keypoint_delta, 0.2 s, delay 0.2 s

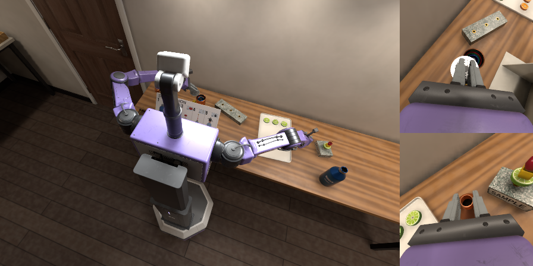R 766 1145 704, 65 56 52, 62 0 -78, 31. L -7 1031 999, 69 72 6, 8 1 -100, 12. Base. Camera 1204, 2 85 53, 100 -3 0

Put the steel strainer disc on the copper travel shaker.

R500500500507501492495501507 L545517478500500508501500495 B500500500
